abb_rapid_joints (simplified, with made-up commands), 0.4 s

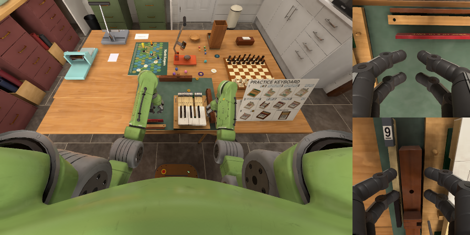R joints 8 -13 56 61 132 132 34, 487 -256 852, 0 0 -100, 0 100 0, 37, tips 18 -27 147, 18 26 147, -18 27 147, -18 -27 147. L joints -10 -23 83 49 53 -139 -27, 475 126 928, 1 1 -100, 1 100 1, 14, tips 19 15 147, 18 -15 147, -18 -15 146, -18 15 146. Torso joints 740. Base. Head 0 63. Camera 96 -1 1566, 45 0 -89, 0 -100 0
T_ROB_R: MoveAbsJ [8.2,-12.7,56.2,60.8,132.0,131.5,34.0], v10, fine, tool0;
T_ROB_R: g_MoveTo 37.4;
T_ROB_R: Set_thumb [18.4,-26.9,146.6];
T_ROB_R: Set_index [18.4,26.5,147.0];
T_ROB_R: Set_middle [-18.4,26.8,146.8];
T_ROB_R: Set_ring [-18.4,-26.9,146.8];
T_ROB_L: MoveAbsJ [-10.5,-23.2,82.8,49.1,52.7,-138.8,-27.2], v10, fine, tool0;
T_ROB_L: g_MoveTo 14.2;
T_ROB_L: Set_thumb [18.5,15.4,146.6];
T_ROB_L: Set_index [18.4,-14.8,146.6];
T_ROB_L: Set_middle [-18.4,-14.7,146.2];
T_ROB_L: Set_ring [-18.4,14.7,146.4];
Set_torso [739.5];
Set_base [0.0,0.0,0.0];
Set_head [0.0,63.1];

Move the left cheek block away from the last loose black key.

T_ROB_R: MoveAbsJ [8.1,-12.4,54.5,61.2,133.3,129.6,35.3], v30, fine, tool0;
T_ROB_R: g_MoveTo 36.5;
T_ROB_R: Set_thumb [18.4,-25.4,146.6];
T_ROB_R: Set_index [18.4,24.5,147.0];
T_ROB_R: Set_middle [-18.4,25.4,146.8];
T_ROB_R: Set_ring [-18.4,-25.5,146.8];
T_ROB_L: g_MoveTo 13.8;
T_ROB_L: Set_thumb [18.5,15.0,146.8];
T_ROB_L: Set_index [18.4,-14.7,146.7];
T_ROB_L: Set_middle [-18.4,-14.4,146.1];
T_ROB_L: Set_ring [-18.4,15.2,146.7];
Set_base [-0.1,0.0,0.0];
Set_head [0.0,62.9];
